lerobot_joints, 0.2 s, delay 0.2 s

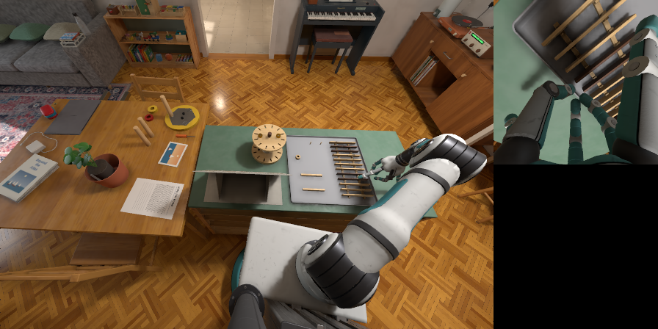R joints 39 68 63 9 55 -52, 586 -381 83, 0 17 -99, 99 13 2, 13, tips 0 -15 147, 111 -36 130, 8 12 147, -9 12 146, -110 -35 132. Torso joints 805. Base. Camera 10 197 936, 50 11 -86, 20 -98 0
{"j1.pos": 38.8, "j2.pos": 67.7, "j3.pos": 63.5, "j4.pos": 9.2, "j5.pos": 54.9, "j6.pos": -52.1, "grip.pos": 8, "thumb_x.pos": 0.0, "thumb_y.pos": -15.0, "thumb_z.pos": 146.8, "index_x.pos": 111.4, "index_y.pos": -36.4, "index_z.pos": 130.5, "middle_x.pos": 8.4, "middle_y.pos": 11.6, "middle_z.pos": 146.6, "ring_x.pos": -8.8, "ring_y.pos": 11.7, "ring_z.pos": 146.3, "little_x.pos": -110.4, "little_y.pos": -35.4, "little_z.pos": 131.6, "t1.pos": 804.5, "forward.pos": 0.0, "left.pos": 0.0, "turn_left.pos": 0.0}

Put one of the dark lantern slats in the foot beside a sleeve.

{"j1.pos": 39.1, "j2.pos": 69.9, "j3.pos": 61.6, "j4.pos": 9.0, "j5.pos": 54.1, "j6.pos": -53.8, "grip.pos": 9, "thumb_x.pos": 0.0, "thumb_y.pos": -15.2, "thumb_z.pos": 146.9, "index_x.pos": 113.2, "index_y.pos": -37.0, "index_z.pos": 128.7, "middle_x.pos": 8.4, "middle_y.pos": 11.7, "middle_z.pos": 146.7, "ring_x.pos": -8.8, "ring_y.pos": 11.8, "ring_z.pos": 146.4, "little_x.pos": -113.8, "little_y.pos": -36.4, "little_z.pos": 128.1, "t1.pos": 804.5, "forward.pos": 0.0, "left.pos": 0.1, "turn_left.pos": 0.0}
